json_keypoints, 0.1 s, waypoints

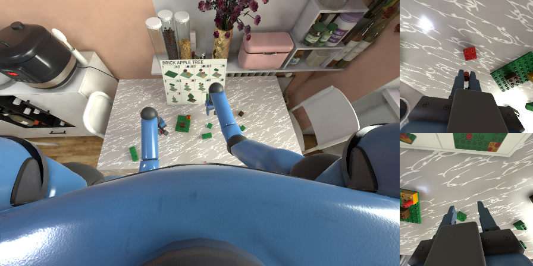R 564 -102 74, 0 1 -100, 25 -97 0, 52. L 427 234 71, 0 1 -100, 58 -82 -1, 15. Base. Camera 88 -2 857, 38 -1 -92, -3 -100 0
{"right": {"points": [563.6, -102.6, 193.8, 555.1, -67.4, 74.0, 573.0, -136.6, 73.7]}, "left": {"points": [427.0, 232.8, 191.3, 437.1, 219.7, 71.2, 417.2, 247.9, 71.4]}, "base": [0.0, 0.0, 0.000]}

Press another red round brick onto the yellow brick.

{"right": {"points": [571.8, -201.1, 189.2, 554.4, -169.9, 69.2, 589.5, -232.2, 69.2]}, "left": {"points": [496.0, 155.3, 197.4, 501.7, 147.8, 77.4, 490.1, 164.1, 77.5]}, "base": [-0.1, -0.7, 0.000]}
